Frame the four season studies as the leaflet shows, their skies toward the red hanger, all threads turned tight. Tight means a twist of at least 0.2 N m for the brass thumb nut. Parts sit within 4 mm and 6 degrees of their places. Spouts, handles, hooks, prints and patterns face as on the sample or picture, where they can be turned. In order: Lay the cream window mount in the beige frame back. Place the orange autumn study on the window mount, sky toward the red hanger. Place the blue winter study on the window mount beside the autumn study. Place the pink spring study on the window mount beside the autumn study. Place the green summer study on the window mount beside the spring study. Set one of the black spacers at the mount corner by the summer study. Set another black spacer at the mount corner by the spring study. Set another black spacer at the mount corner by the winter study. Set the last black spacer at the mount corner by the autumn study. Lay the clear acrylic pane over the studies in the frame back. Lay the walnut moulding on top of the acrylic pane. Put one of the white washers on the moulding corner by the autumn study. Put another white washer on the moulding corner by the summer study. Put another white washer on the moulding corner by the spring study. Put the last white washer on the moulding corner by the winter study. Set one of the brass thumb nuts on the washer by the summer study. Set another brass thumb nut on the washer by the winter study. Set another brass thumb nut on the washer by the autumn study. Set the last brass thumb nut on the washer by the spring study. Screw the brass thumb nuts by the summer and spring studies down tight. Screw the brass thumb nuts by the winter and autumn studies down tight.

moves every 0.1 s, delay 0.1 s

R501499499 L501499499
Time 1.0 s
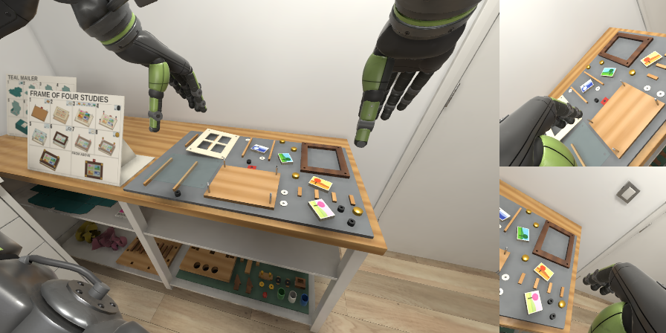C535 R544528318499600501550500587096t515488623i521606624m504606625r487607622l472604602e588503248 L467533338500600501451501413096t515512623i521394624m504394625r487393622l472396602e393518287 E530535

B503502503
B512508510
B523516521
B533524530
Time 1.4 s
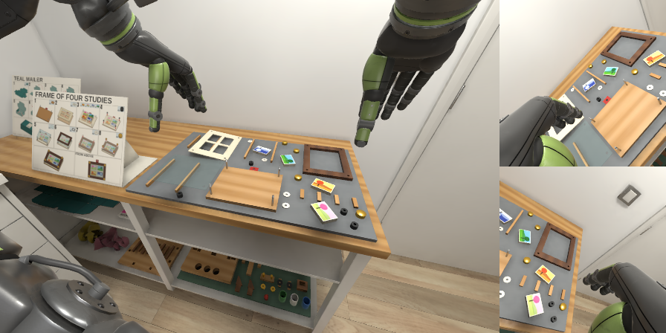C535 R544527318499600501550499587096t515488623i521606624m504606625r487607622l472604602e588503248 L466532338500600502451501413096t515512623i521394624m504394625r487393622l472396602e394519288 E530535

B541531538
B547535543
B550537545
B550537545
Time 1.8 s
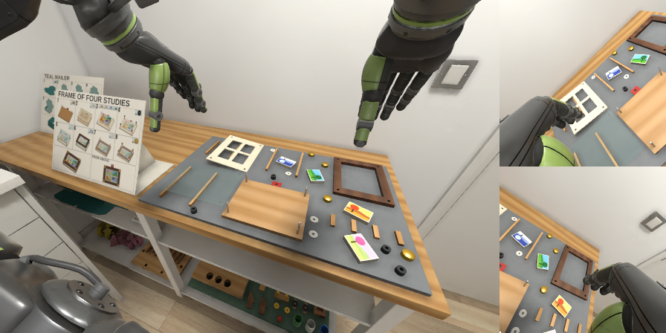C535 R544528318499600501550500587096t515488623i521606624m504606625r487607622l472604602e589503243 L466533338500600501451501413096t515512623i521394624m504394625r487393622l472396602e395518285 E530535

B545534542
B539530537
B532524530
B522516520
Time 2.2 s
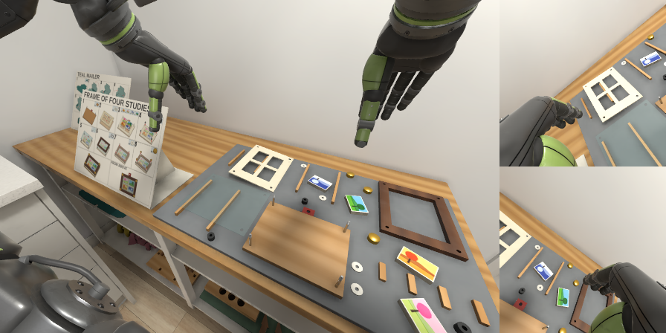C536 R544528317499600500550500587096t515488623i521606624m504606625r487607622l472604602e589503243 L467533338500600500451500413096t515512623i521394624m504394625r487393622l472396602e394518284 E530535

B511507510
hold
hold
hold
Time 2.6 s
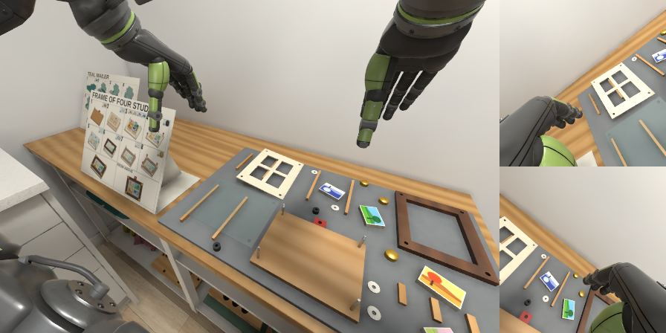C536 R545528317499600501550500587096t515488623i521606624m504606625r487607622l472604602e589503247 L467532337500600501451501413096t515512623i521394624m504394625r487393622l472396602e394518286 E530535

hold
hold
hold
hold
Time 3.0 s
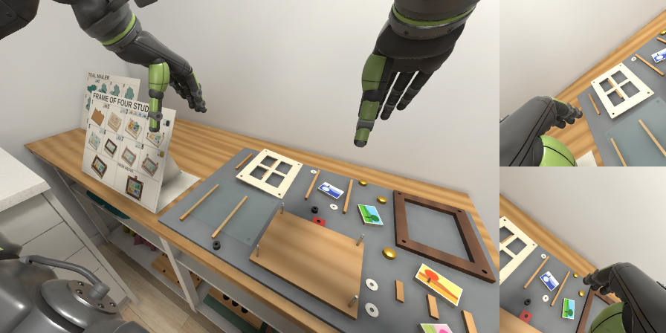C535 R544528318500600500550500587096t515488623i521606624m504606625r487607622l472604602e588503248 L467533338500600501451501413096t515512623i521394624m504394625r487393622l472396602e394519286 E530535

hold
hold
hold
E488508
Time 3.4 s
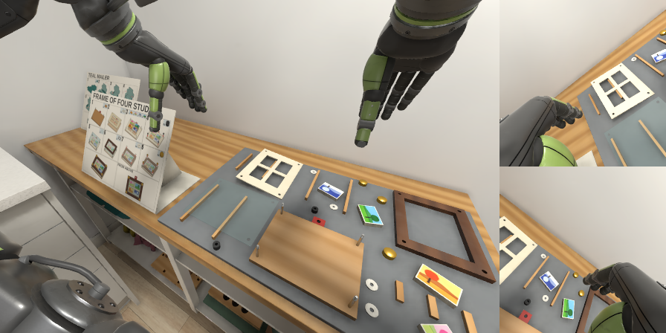C535 R545528318499600501550500587096t515488623i521606624m504606625r487607622l472604602e588503248 L467533338500600501451501413096t515512623i521394624m504394625r487393622l472396602e393518287 E530535

E461524
E429545
E405559
E401562
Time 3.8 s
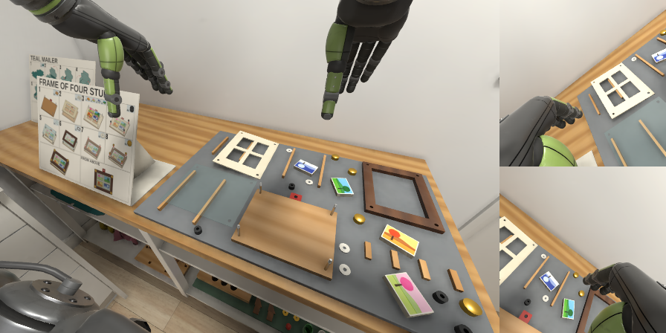C540 R532526323499600501538500593096t515488623i521606624m504606625r487607622l472604602e585501259 L453531334500600501462501407096t515512623i521394624m504394625r487393622l472396602e387517273 E523540

E418552
E449532
hold
hold
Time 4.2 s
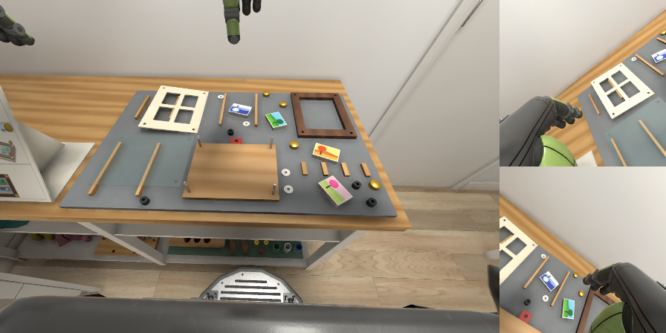C553 R496521331499600500502500600096t515488623i521606624m504606625r487607622l472604602e568496290 L418526312500600501498501400096t515512623i521394624m504394625r487393622l472396602e378512232 E502553

hold
hold
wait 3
R500500499499500501500
R498501498498500503500
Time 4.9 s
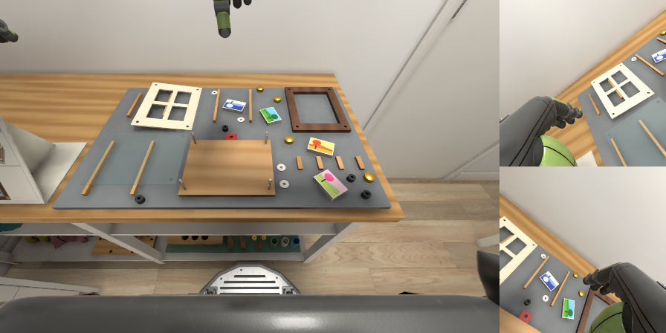C554 R493521331499600500499500600096t515488623i521606624m504606625r487607622l472604602e566496292 L415525310500600501501501400096t515512623i521394624m504394625r487393622l472396602e378511228 E500554

R496503496497500506500e503500499
R494504494495501509500e506499498
R492504492492501512500e507500499
R489504490490502515500e509501499
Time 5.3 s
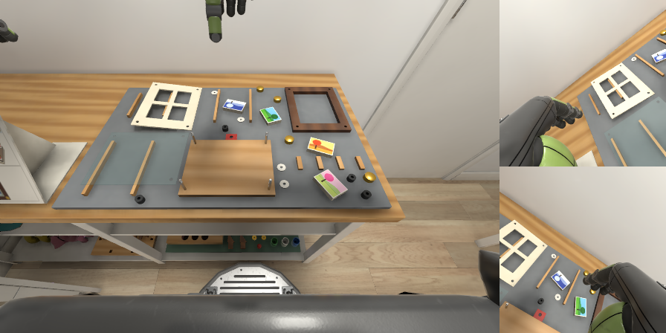C554 R490522329489599494500506600096t515488623i521606624m504606625r487607622l472604602e567496292 L415525310500600501501501400096t515512623i521394624m504394625r487393622l472396602e378511228 E500554

R487504487488503518500e511502499
R485501484485504521500e513502498
R484498482482506524500e514502498
R483494481479508526500e515503498
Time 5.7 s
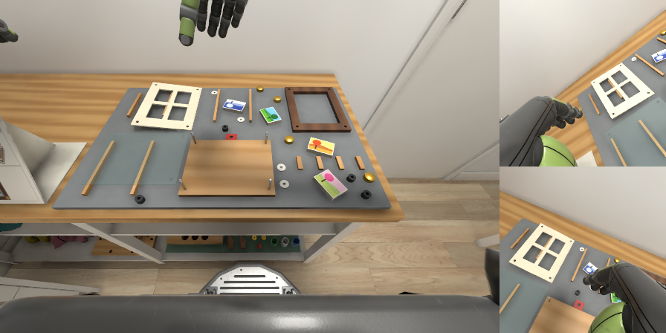C554 R482523322462589476500526597096t515488623i521606624m504606625r487607622l472604602e572497292 L415525310500600501501501400096t515512623i521394624m504394625r487393622l472396602e378511228 E500554

R483489480476510527500e516503498
R484483481472512529500e518504497
R486476484469514530500e519504496
R489470489465517531500e520505495
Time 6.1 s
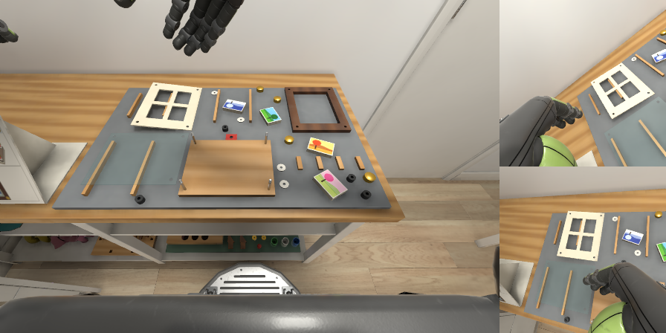C554 R473516313426552458496559580096t515488623i521606624m504606625r487607622l472604602e579498291 L415525310500600501501501400096t515512623i521394624m504394625r487393622l472396602e378511228 E500554

R494464495461519532500e521506495
R500459503458520533500e522507495
R507457513455521533500e522508494
R515459524451522532500e522509493
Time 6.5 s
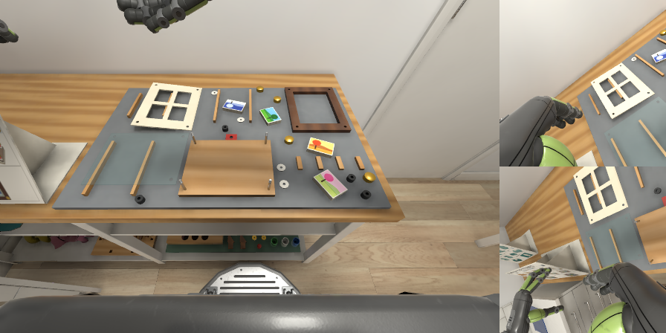C554 R470498313405487470476590538096t515488623i521606624m504606625r487607622l472604602e588500288 L415526310500600501501501400096t515512623i521394624m504394625r487393622l472396602e377511228 E500554

R523464534449523532500e522509492
R532471542447523532500e522509492
R540481548446523533500e522510491
R548494553445524533500
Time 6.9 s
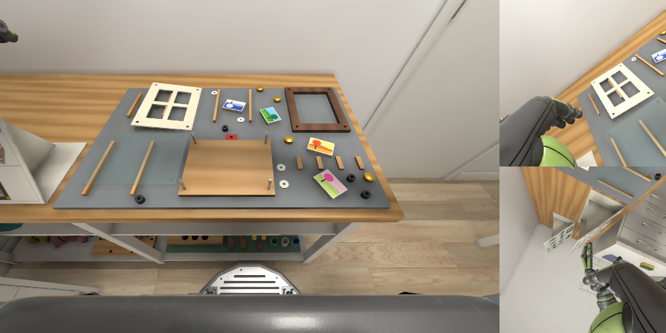C554 R481482331423444530438576484096t515488623i521606624m504606625r487607622l472604602e597504285 L415526310500600501501501400096t515512623i521394624m504394625r487393622l472396602e377511228 E500554

R554508553445524532500
R557522549445524532500
R559535543446524532500
R559546535448524531500
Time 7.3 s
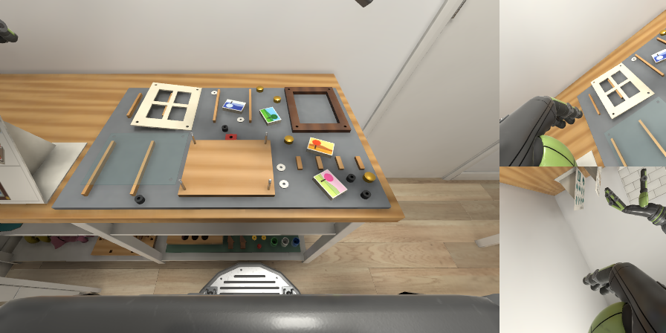C554 R506489355469470590405515472096t515488623i521606624m504606625r487607622l472604602e606509281 L415525310500600501501501400096t515512623i521394624m504394625r487393622l472396602e377511228 E500554

R558555525449525529500
R553559513452524527500
R548562502454524526500
R542563493457524523500
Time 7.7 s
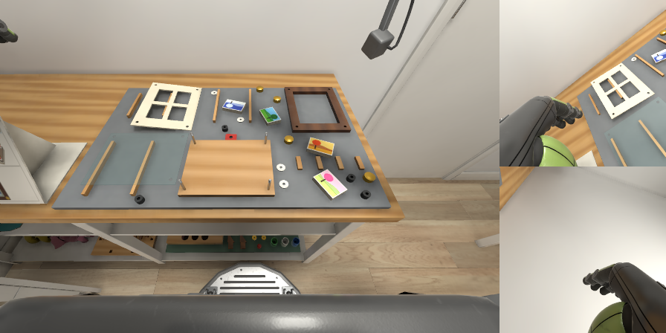C554 R530515365502536593407466515096t515488623i521606624m504606625r487607622l472604602e614513275 L415525310500600501501501400096t515512623i521394624m504394625r487393622l472396602e377511228 E500554

R537561485459523520500
R531556478463522517500
R526550473466521515500
R520543471469518512500
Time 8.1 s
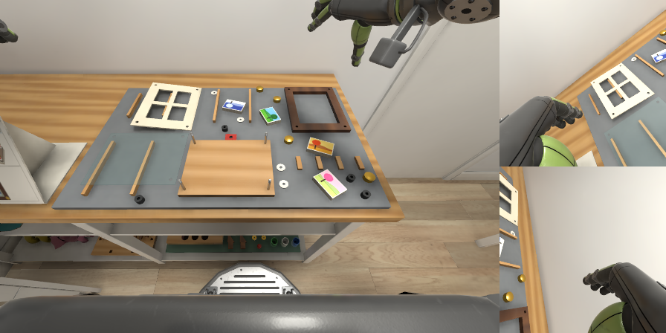C554 R546543356509583555432465564096t515488623i521606624m504606625r487607622l472604602e619519271 L415525310500600501501501400096t515512623i521394624m504394625r487393622l472396602e377511228 E500554

R516536471472516510500e506505493
R513530472476514508500e505503493
R510523475480512506500
R508518479484509504500
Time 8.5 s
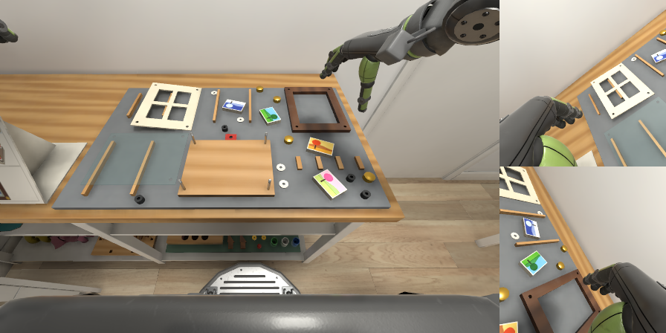C554 R552559343503598517453487587096t515488623i521606624m504606625r487607622l472604602e622522268 L415525310500600501501501400096t515512623i521394624m504394625r487393622l472396602e377512228 E500554

R505513483488507503500
R503508489492505502500
R502504494495502501500
hold
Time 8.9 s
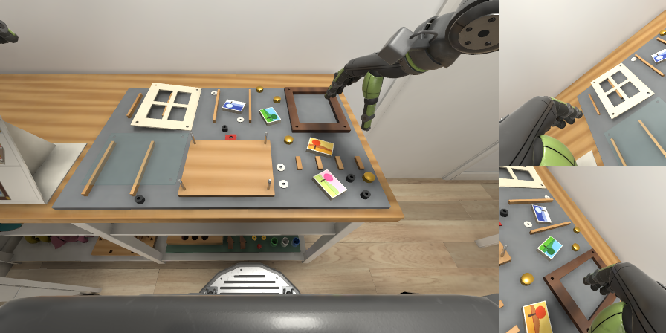C554 R554565336500600501461499592096t515488623i521606624m504606625r487607622l472604602e624524267 L415526310500600501501501400096t515512623i521394624m504394625r487393622l472396602e377512228 E500554

hold
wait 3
R500499501
hold
hold
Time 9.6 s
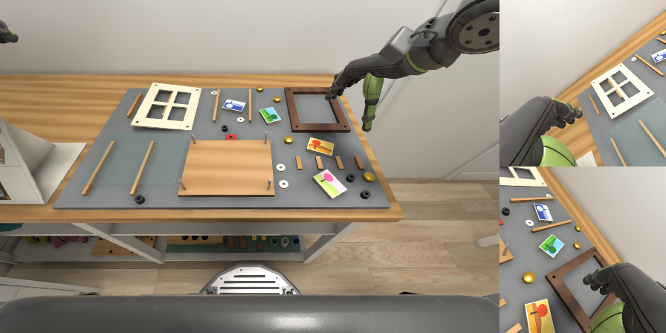C554 R554565336500600500461500592096t515488623i521606624m504606625r487607622l472604602e624524267 L415526310500600501501501400096t515512623i521394624m504394625r487393622l472396602e377512228 E500554

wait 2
L499500500
L497501499500498499500
L494503497500497497500
L491504496500496496500e496510494
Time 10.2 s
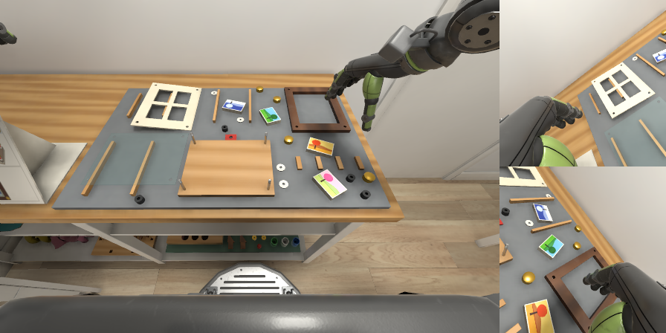C554 R554565336500600500461500592096t515488623i521606624m504606625r487607622l472604602e623524267 L414526309501600501503501400096t515512623i521394624m504394625r487393622l472396602e377512228 E500554

R500499500 L489506496500495496500e496511493
L488508496500494495500e494514493
L488510496500493494500e492518494
L488512496500493493500e492521495
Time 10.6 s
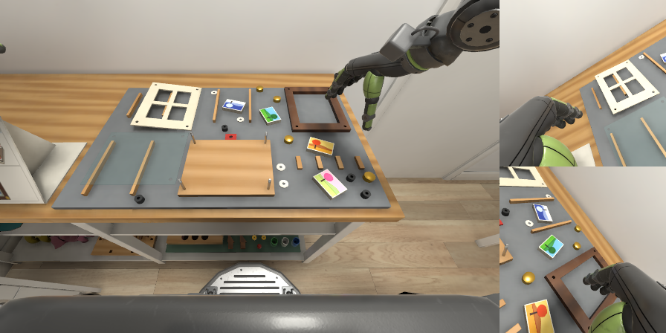C554 R554564336500600500461500592096t515488623i521606624m504606625r487607622l472604602e623524267 L409529307508600501511500401096t515512623i521394624m504394625r487393622l472396602e374518226 E500554

L489515497499493492500e492523497
L492517498499493492500e492524499
L495518500499494492500e492526504
L499518501499495491500e492529507
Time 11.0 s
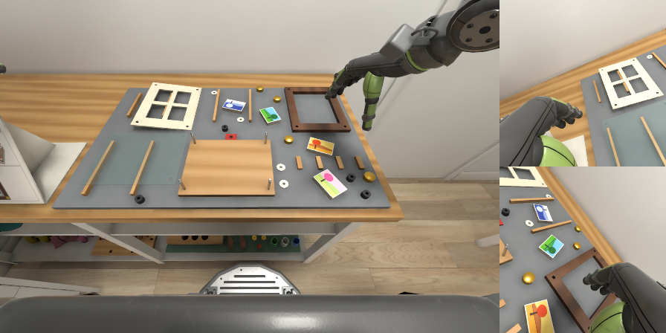C554 R554564336500600500461500592096t515488623i521606624m504606625r487607622l472604602e624524267 L405536306520598502521498402096t515512623i521394624m504394625r487393622l472396602e371528224 E500554

L503519503498495491500e493528510
L508519506498497492500e495524514
L513518508498498494500e496522519
L518515509498499495500e496521523
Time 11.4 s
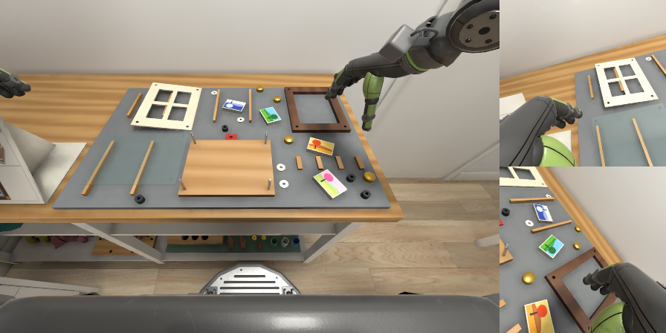C554 R554564336500600500461500592096t515488623i521606624m504606625r487607622l472604602e624524267 L408544308533594502526493404096t515512623i521394624m504394625r487393622l472396602e368540228 E500554

L521513510498500496500e498519527
R501499500 L524511510498501497500e500516529
Re500499499 L527508510498501499500e502510530
L529505509499502501500e504505530
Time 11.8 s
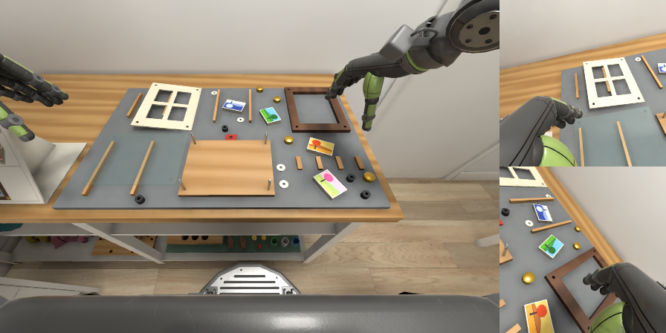C554 R554565336500600500461500592096t515488623i521606624m504606625r487607622l472604602e624524267 L417550312538592499525488404096t515512623i521394624m504394625r487393622l472396602e367548239 E500554

L531503509500502502500e506500534
Re500500500 L531501508500502504500e506495531
L527500506500501505500e507490527
L524498505501501506500e507488524
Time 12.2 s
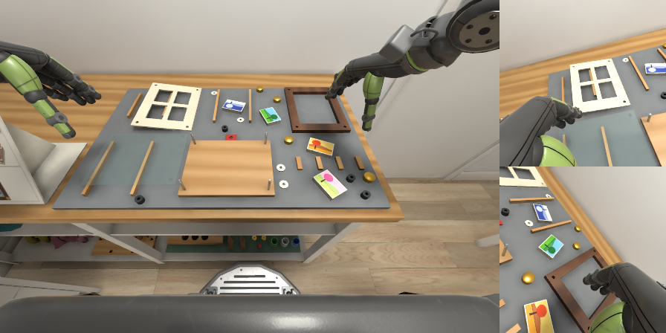C554 R554564336500600500461500592096t515488623i521606624m504606625r487607622l472604602e624523267 L429551316534594497524489403096t515512623i521394624m504394625r487393622l472396602e369548252 E500554

L522498503502501506500e508486521
L520497502502501506500e508486519
L517497502502500506500e508484516
L514497501503500506500e507485512
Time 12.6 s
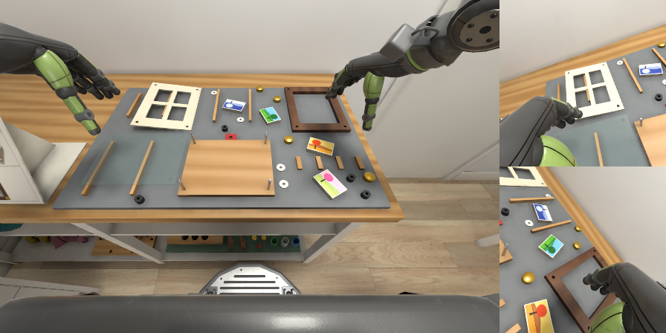C554 R554564336500600500461500592096t515488623i521606624m504606625r487607622l472604602e623523267 L437551318526597499523493403096t515512623i521394624m504394625r487393622l472396602e372542262 E500554

L512497500503500506500e507486511
L509497500502499505500e506488509
L507497500502499504500e505489506
L505498500501500503500e504491504
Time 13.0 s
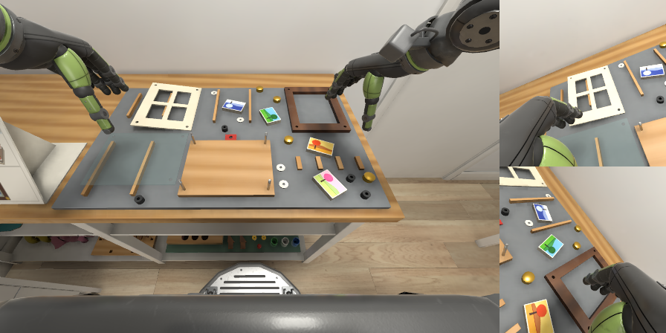C554 R554564336500600500461500592096t515488623i521606624m504606625r487607622l472604602e623523267 L442550318518598503525498403096t515512623i521394624m504394625r487393622l472396602e375536267 E500554

L503498500501500502500
hold
hold
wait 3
L500499498
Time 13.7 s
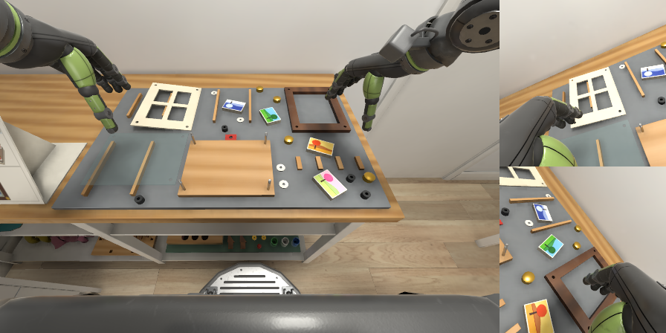C554 R554565336500600500461500592096t515488623i521606624m504606625r487607622l472604602e623523267 L443550319515599504525500403096t515512623i521394624m504394625r487393622l472396602e376534268 E500554

hold
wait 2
Lm500501500
Li498500500m500515500r500508501l500501501
Li496500500m500547485r500538496l502520507
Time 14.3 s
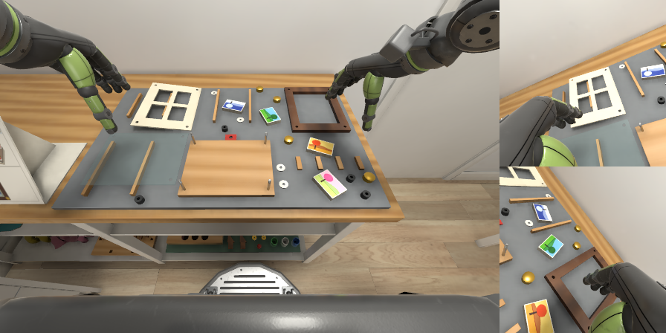C554 R554564336500600500461500592096t515488623i521606624m504606625r487607622l472604602e623523267 L443550318515599504525500403096t515512623i521394624m504394625r487393622l472396602e376534268 E500554

Li495500500m501555465r502563471l505552499
Lm502543453r502555450l507563472
Li498500500m502519463r502528451l505543452
Lr501506472
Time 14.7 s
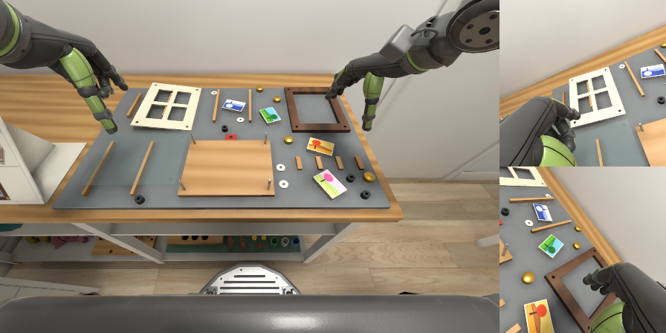C554 R554564336500600500461500592096t515488623i521606624m504606625r487607622l472604602e623523267 L443550318515599504525500403074t515512623i516395624m505451593r489455596l476446602e376534268 E500554

Ll500500481
Lr500499497
L499501504500499501500t500489501i499511501r500499498l501500498
L498505511499497501500
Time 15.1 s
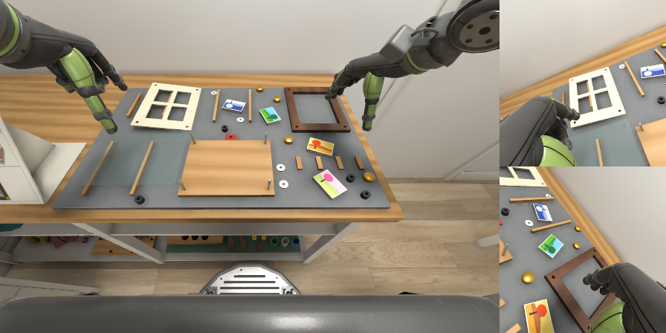C554 R554564336500600500461500592096t515488623i521606624m504606625r487607622l472604602e623523267 L443550318515599504525500403072t515512623i516395624m506457575r490460568l478461561e376534268 E500554

L498511521499495502500t500487501i500513501
L497517531499492503500t500490497i500513490
L497522538499490505500t500488490i500513486
L496524542499489505500t501487483i501511483
